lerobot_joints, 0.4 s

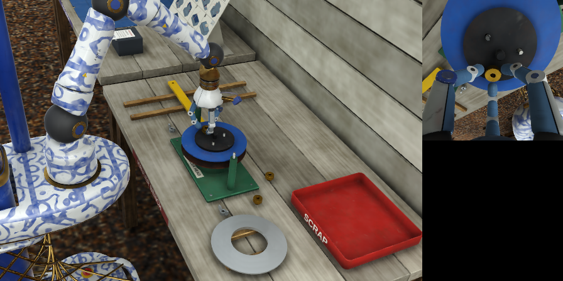R joints -30 25 -31 108 16 51 148, 490 32 142, 0 0 -100, -93 -38 0, 33, tips 0 -25 147, 22 12 147, -21 12 147. Torso joints 496. Base. Camera -60 -1129 1063, 35 71 -61, 91 -40 6
{"j1.pos": -29.6, "j2.pos": 25.0, "j3.pos": -31.4, "j4.pos": 108.1, "j5.pos": 16.5, "j6.pos": 51.3, "j7.pos": 148.0, "grip.pos": 24, "thumb_x.pos": 0.0, "thumb_y.pos": -25.0, "thumb_z.pos": 146.5, "index_x.pos": 21.5, "index_y.pos": 12.1, "index_z.pos": 146.8, "middle_x.pos": -21.4, "middle_y.pos": 12.1, "middle_z.pos": 146.6, "t1.pos": 495.7, "forward.pos": 0.0, "left.pos": 0.0, "turn_left.pos": 0.0}

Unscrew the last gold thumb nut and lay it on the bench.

{"j1.pos": -40.0, "j2.pos": 29.1, "j3.pos": -45.4, "j4.pos": 108.5, "j5.pos": 26.1, "j6.pos": 53.0, "j7.pos": 170.7, "grip.pos": 23, "thumb_x.pos": 0.0, "thumb_y.pos": -24.4, "thumb_z.pos": 146.5, "index_x.pos": 22.3, "index_y.pos": 11.5, "index_z.pos": 146.8, "middle_x.pos": -20.8, "middle_y.pos": 12.2, "middle_z.pos": 146.5, "t1.pos": 495.8, "forward.pos": -0.1, "left.pos": 0.1, "turn_left.pos": 0.0}
